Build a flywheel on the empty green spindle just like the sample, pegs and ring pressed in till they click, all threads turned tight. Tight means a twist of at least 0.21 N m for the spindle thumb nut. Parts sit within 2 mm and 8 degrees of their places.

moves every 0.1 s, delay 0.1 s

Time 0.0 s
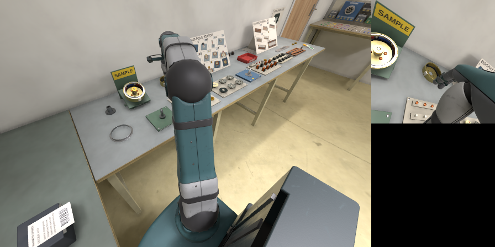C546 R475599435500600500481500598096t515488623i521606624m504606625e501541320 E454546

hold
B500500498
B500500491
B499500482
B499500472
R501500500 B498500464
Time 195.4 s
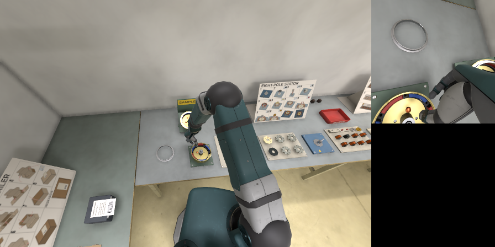C555 R513715361545582465438557554015t515526624i516567625m507544574e523581326 E514555

R500522501
R501520499500500500500t500502500
R500514500t500506500i500496500
R500507500
Rt500505500i500496500
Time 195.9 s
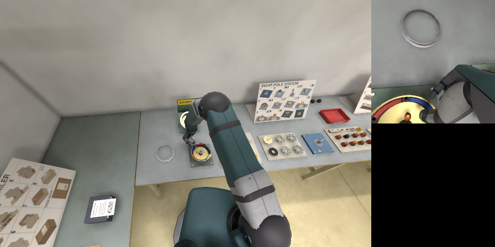C555 R512724362548580463437561549011t515529624i516566625m507544574e522589328 E514555

Rt500500499i500496500
Rt500499500i500496500
Ri500495500
Ri500495500
Rt500502500i500498500
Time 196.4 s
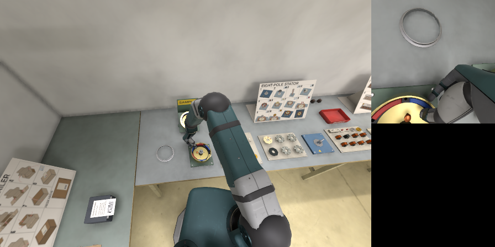C555 R512725362548580463437560549009t515528625i516560626m507544574e522589328 E514555

Rt501506499i501496499
Rt501509498i501493497m500500497
hold
Rt500510498i501492498m500500497
Rm500500497
Rm500500497
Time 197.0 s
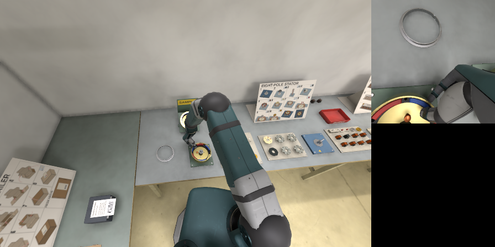C555 R512725362548580463437560549006t515530625i516558625m507544570e522589328 E514555

R500500500m500500497
Rt501509497m500500497
Rm500500497
Rm500500497
Rm500500497
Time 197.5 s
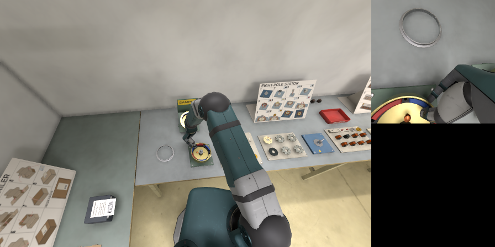C555 R512725362548580463437560549006t515530624i516558626m507544566e522589328 E514555

hold
Rm500501498
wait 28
Rt501510498
R502500502500505500500
R506500506500513500500
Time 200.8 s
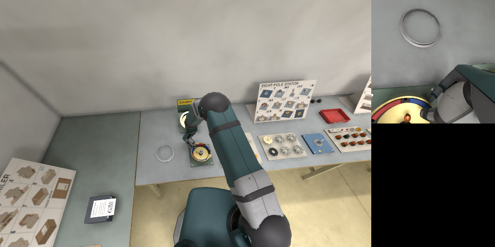C555 R512725362547580462438560551006t515530625i516558626m507545563e523589329 E514555

R509500509500518500500
R510500509500520500500
R511500508500521500500
R512500507500521500500
R512500506500520500500
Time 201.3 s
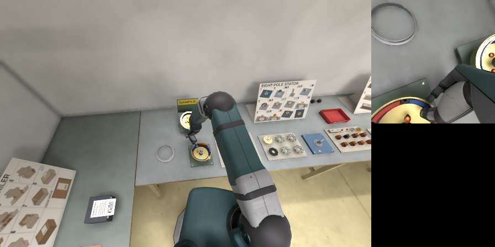C555 R517725366530580448460560569006t515530625i516558626m507545563e528590330 E514555

R512500505500520500500
R512500504500520500500
R513500504500520500500
R514500503499520500500
R514500502499521500500
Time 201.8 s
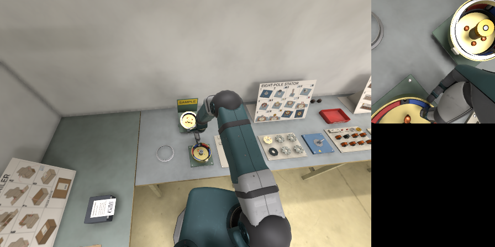C555 R523725368509580441488560579006t515530625i516558626m507545563e534590332 E514555

R513500500500520500500
R512500499500518500500
R509500499500513500500
hold
hold
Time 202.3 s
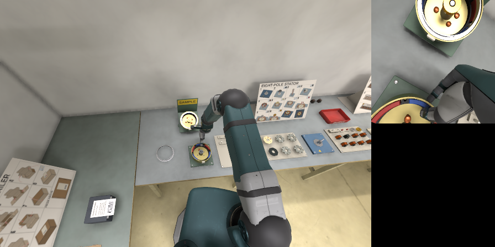C555 R527725368493580441510560579006t515530625i516558626m507545563e538589332 E514555

hold
hold
hold
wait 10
R502500499500503500500
R504500499500506500500
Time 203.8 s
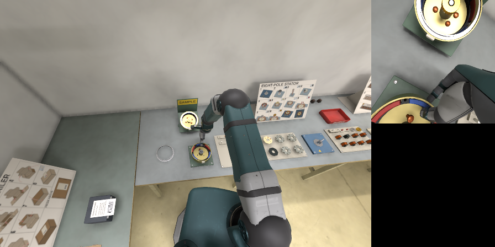C555 R527725368492580441510560579006t515530625i516558626m507545563e538588332 E514555

R505500499500507500500
R505500499499507500500
hold
R501500500500501500500
R498500500500497500500
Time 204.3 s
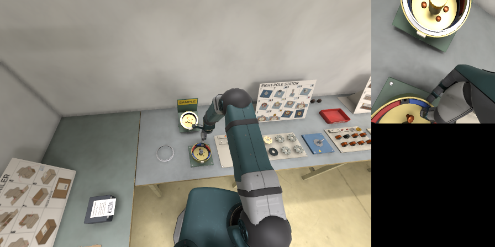C555 R528725368487580441517560578006t515530625i516558626m507545563e539588332 E514555

R496500500500494500500
R495500501500493500500
R495500501500493500500
hold
hold
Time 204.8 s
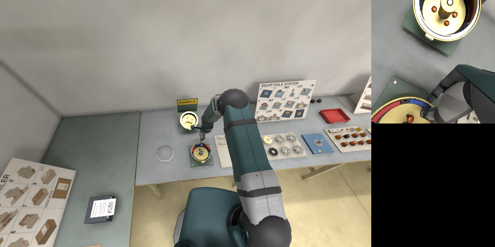C555 R527725368493580441509560580006t515530625i516558626m507545563e538589332 E514555

hold
hold
hold
hold
hold
hold
hold
hold
Rt502510497
hold
hold
Ri501493498
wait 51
R501500499499501500500
R502500499499503500500
R503501499500505500500
R503500499500505500500t501507498i501495498
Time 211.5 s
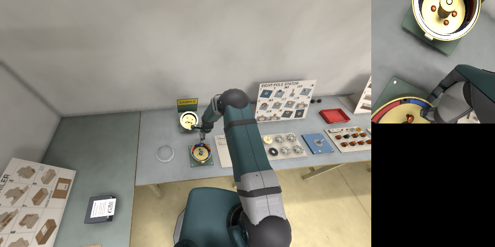C555 R527725368491580441512560579006t515530625i516558626m507545563e538588332 E514555

R502500499t500502499i500498499
Rt500499500i500501500
Rt500497500i499503500
Rt500495500i499505500
Rt500493500i499511500m500498503
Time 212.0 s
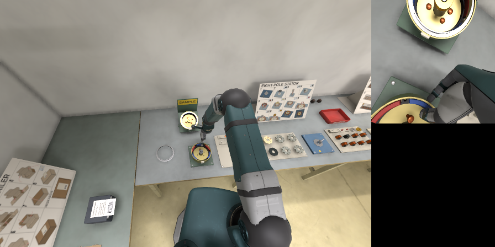C555 R528725368489580441514560579011t515527625i515561626m507545563e539588332 E514555

Rt500497500m500499504
Rt500501500i500505500m499499508
R500498501i501500500m499500505
R500487500i500498500
R500474499500502500500t500506500i500494500m500500505
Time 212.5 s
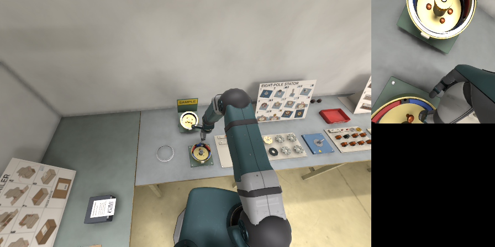C555 R528723368489580441514560578016t515525625i515569626m506543570e539587331 E514555

R500465496500510500500i500494500
R499463493500520500500t500503500i500496500
R499470489500529500500t500505499i500495499m500501500
R498481486500534500500t500500499i500498500m500501500
R497492485499536500500t500504499i500495499m500500499
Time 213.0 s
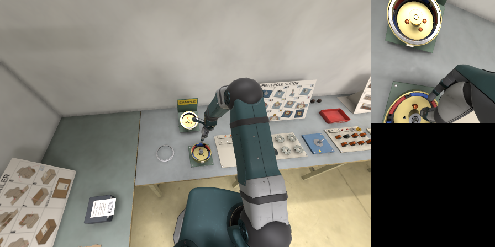C555 R526707364467580450543560567006t515532624i515562625m506544574e540571325 E514555

R497500485499536500500t500500501i500501500m500500501
R497513486500534500500t500500501i500501500
R497523487500529500500
R498525492499517500500
R500521498500507500500
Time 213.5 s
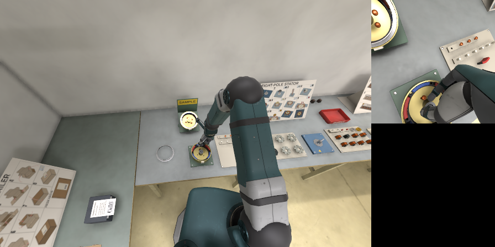C555 R524714358446580473571560536006t515532625i516562625m506544575e538573325 E514555

R500513500
R500506500500500500500
hold
hold
hold
R500505499
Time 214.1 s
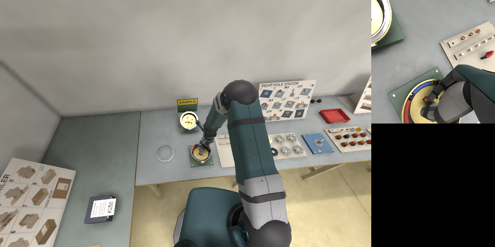C555 R524718358446580474572560535006t515532625i516562625m506544575e538576327 E514555

R499510498
R498509498
R498505499
R498502499
R498501499
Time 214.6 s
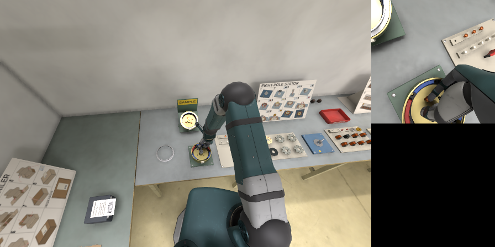C555 R523721357446580474572560535006t515532625i516562625m506544575e537579328 E514555

R498501499
R497500499
R497500499
R497500499
R498501499
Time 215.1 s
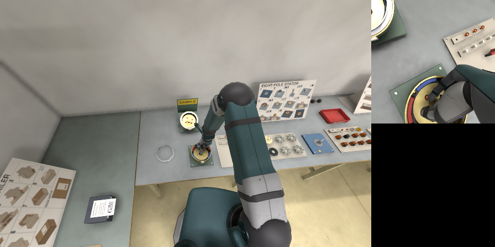C555 R521721357446580474572560535006t515532625i516562625m506544575e536579328 E514555

R499500499
R499495499
R500490499
R500488500
R500489500
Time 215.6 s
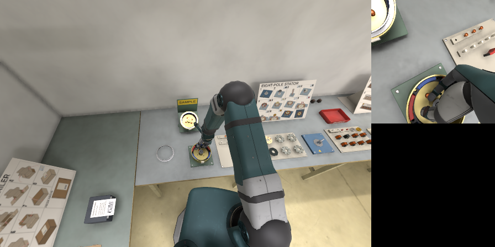C555 R521718356446580474572560535006t515532625i516562625m506544575e536576327 E514555

R500493500
R500497500
hold
hold
hold
R510493506504494501500t500498500i500502500
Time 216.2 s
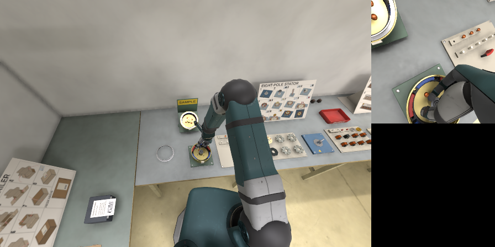C555 R521716356446580474572560535006t515532625i516562625m506544575e536575326 E514555

R521486512508488501500
R533488518513481500500
R539495522516476497500
R542501525517473494500
R543503525517473491500
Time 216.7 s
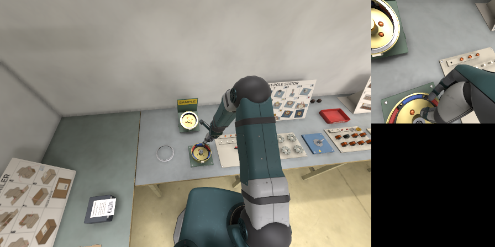C555 R535712365456586475557549566009t515530625i516563625m506544575e547572325 E514555

R543505524517473488500
R542506524517473486500
R542508524516473483500
R541510524515474480500
R540514522514475479500
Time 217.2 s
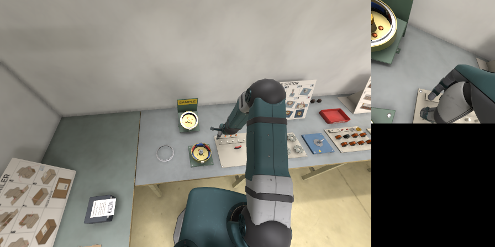C555 R558716379489599488523514596009t515530625i516563625m506544575e559578328 E514555

R536518520512478479500
R526521513509485484500
R515522507505492491500
R506515503502497496500
R502507501501499498500
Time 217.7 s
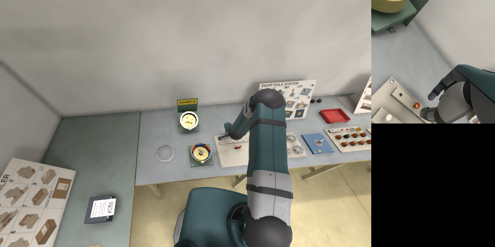C555 R573726387517598504497496600009t515530625i516564625m506544575e564590332 E514555

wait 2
R500500500500500500500
hold
R499501500
R496505499
R493509498500499500500
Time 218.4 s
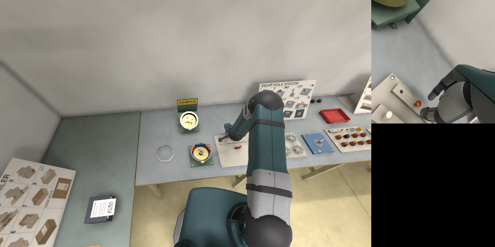C555 R573727387518598505496496600009t515530625i516564625m506544575e564591332 E514555

R494511499
R497510500t500506500i500496500
R500506500500500500500
Rt500506500i500495500
R500500500t500506500i500495500
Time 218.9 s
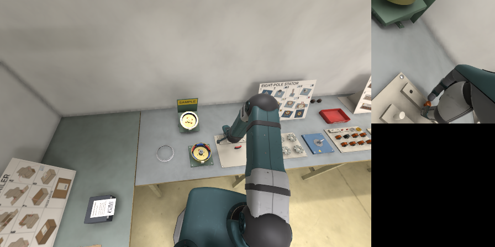C555 R571731387518598505495496600003t515534625i516560625m506544575e563595333 E514555

Rt500502499i500499499
Rt501504498i501496498m500500498
Rm500500497
Rt501506498i501495499
Rt500506499m500500497
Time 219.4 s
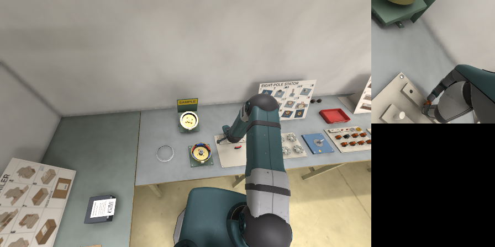C555 R571731387518598505495496600001t515536624i516559625m506544573e563595333 E514555

hold
Rt500505499m500500497
R500499500
R500494500
R500488500
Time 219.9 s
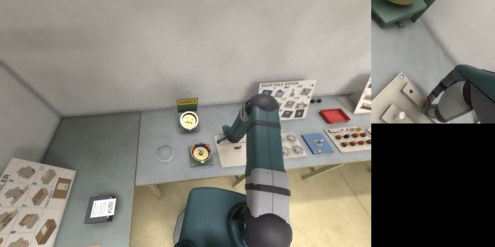C555 R571731387518598505495496600001t515536625i516559625m506544569e563594333 E514555

R498478498
R494470495500499500500
R483467487500497500500
R472469479500495500500
R464474474501493500500
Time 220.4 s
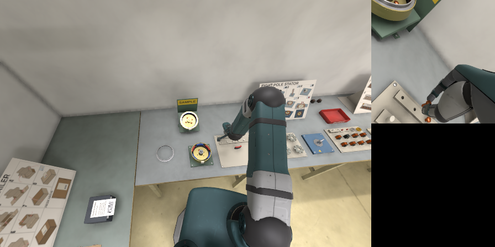C555 R566718383518598506492495600001t515536625i516559625m506544569e559579329 E514555

R460480471501492500500
R458486470500491500500
R457490469500491501500
R456494469500490501500
R455497468501489501500
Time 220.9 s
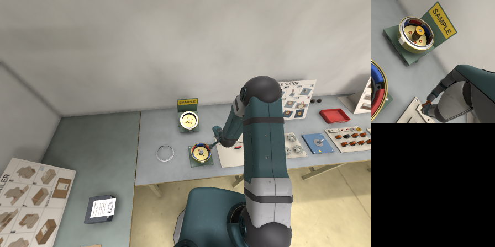C555 R546709368516598511476493597001t515536625i516559625m506544569e546570324 E514555

R455502468501488501500
R456506469500488501500
R459514471500488501500t502505499m500500499
R463520474500489501500
R476523483500493501500
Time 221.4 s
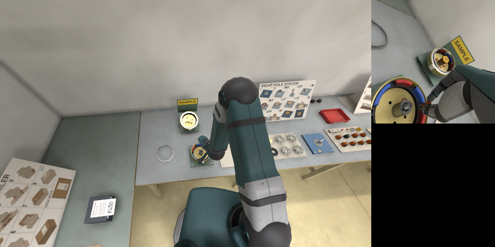C555 R524712352513598515457492590001t515536625i516559625m506544568e530575325 E514555

R488523493
R496522498
R499518499
R499511500
R499505500
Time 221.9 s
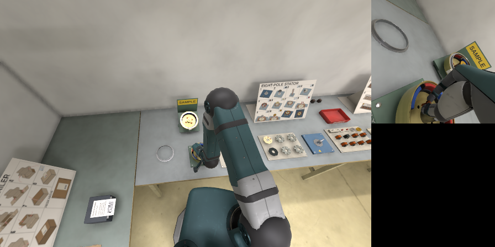C555 R519723349512598515453492588000t516536625i516559625m506544568e527586329 E514555

hold
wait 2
R501500500
R502500500
hold
hold
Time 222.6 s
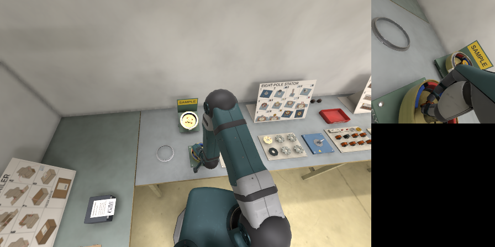C555 R520724349512598515453492588000t516536625i516559625m506544568e527586329 E514555

hold
R500501500
R500502500
R500502500
R500502500
hold
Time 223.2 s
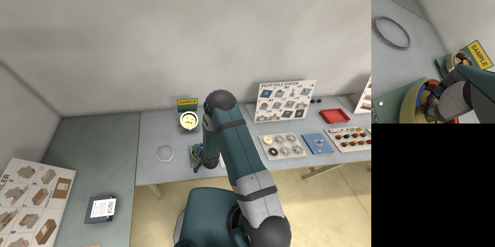C555 R520725349512598515453492588000t516536625i516559625m506544568e527587329 E514555

hold
hold
R500503500
R500505500t500504499i500497499
Rt500501500i500499500
Rt500499500i500501500
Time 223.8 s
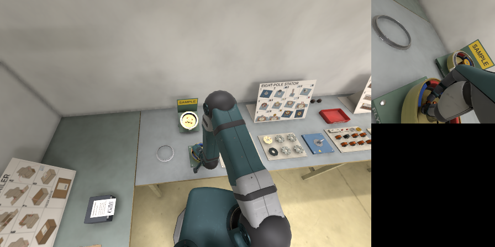C555 R520726349512598515453492588001t516536625i516559625m506544568e527589330 E514555

Rt500497500i500503500
Rt500496500i500504500
hold
Rt500497500i500501500m500500502
Rt500497500
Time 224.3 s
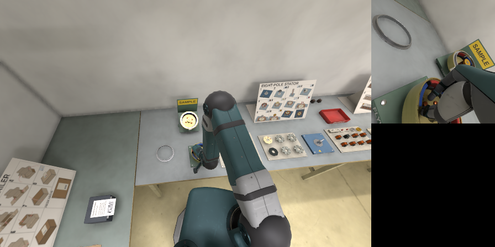C555 R520726349512598515453492588007t516532625i516563626m506544568e527589330 E514555

R500498500
R500487500
R502475500i499501500m500500501
R509470505500503500500m500500502
R519472511500506500500m500499503
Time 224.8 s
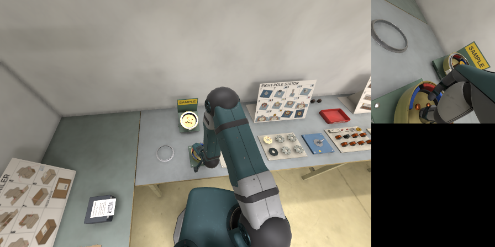C555 R521717350512598515454492589009t515530625i515564626m506544571e529580327 E514555

R532481520500509500500m500500503
R541491526499512499500
R546498529499513499500
R547501529499512499500m500500501
R547503528499512499500
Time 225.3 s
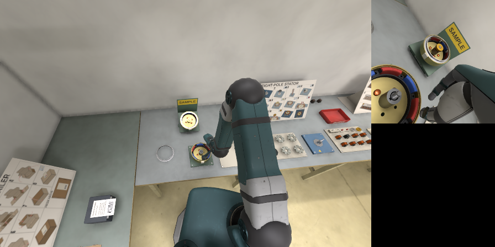C555 R541713362515598511473493596009t515530625i515564626m507544574e544574327 E514555

R548504528500511499500
R548505528500511499500
R548507528499510499500
R547508528499509499500
R546509527500509500500
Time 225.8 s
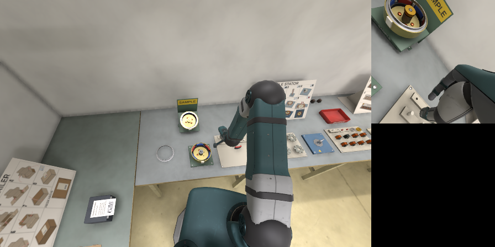C555 R565716377518598506491495600009t515530625i515564626m507544574e559579328 E514555

R546512526500509500500
R543515524500507499500
R531519518500505499500
R517521510
R508515504
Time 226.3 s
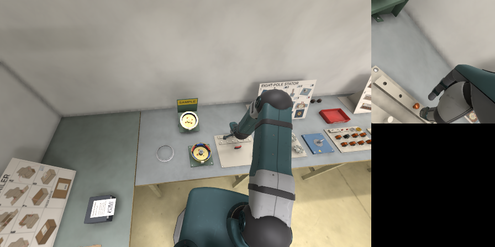C555 R582725388518598504503496600009t515530625i515564626m507544574e569590331 E514555

R503506501
R501501500500500500500
hold
hold
R496505499
R492509499500499500500
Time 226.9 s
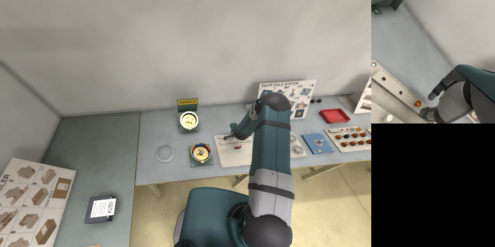C555 R583727388518598504503496600009t515530625i515564626m507544574e570592331 E514555

R494511500
R497511500t500507500i501494500
hold
R500502500t500507500i501494500
Rt500507500i501494500
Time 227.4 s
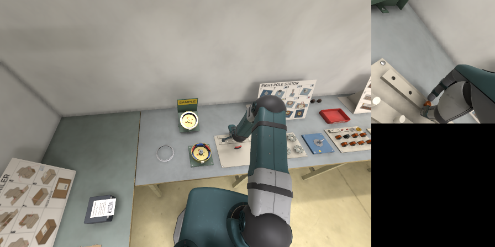C555 R581731388518598504502496600002t515535625i516560626m507544574e569596332 E514555

Rt500504498i500496498
Rt500505498i500495498m500500497
hold
Rm500500497
Rm500500497
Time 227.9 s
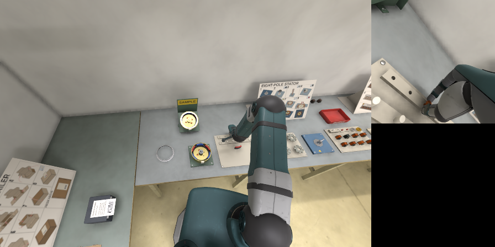C555 R581731388518598504502496600001t515536625i516559626m507544572e569596332 E514555

hold
hold
R500494500
R499487499
R496477497500499500500
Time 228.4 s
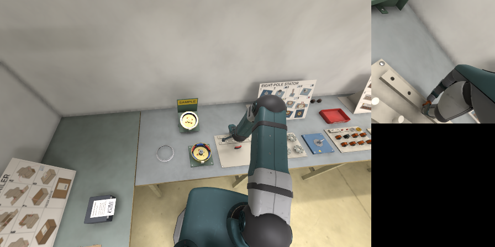C555 R581729388518598504502496600001t515536625i516559626m507544569e569593332 E514555

R490470494500498500500
R478471485500496500500
R465478476500493500500
R457484472500491500500
R455488471500491500500
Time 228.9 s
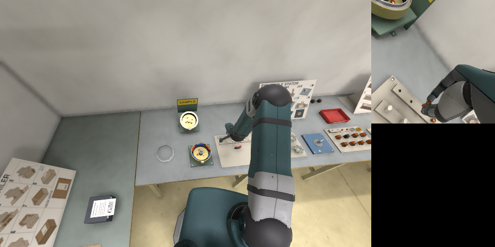C555 R568716379518598506492495600001t515536625i516559626m507544569e561579328 E514555

R454492470500490500500
R453494469500489500500
R452495469500489500500
R452497469500488500500
R453501470500488500500
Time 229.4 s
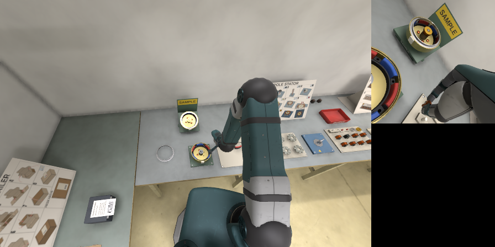C555 R544713363518598510473495596001t515536625i516559626m507544569e546574326 E514555

R456505472500488500500
R469512481500491500500
R483516490
R492513496499499501500
R496506499
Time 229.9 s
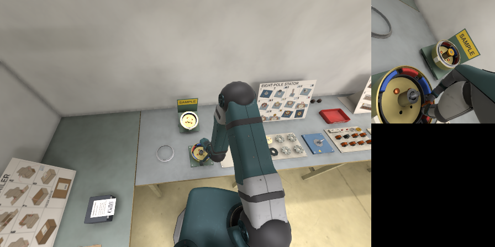C555 R531718354516598512461495592001t515536625i516559626m507544569e536579328 E514555

hold
hold
hold
R500505500
R500511499
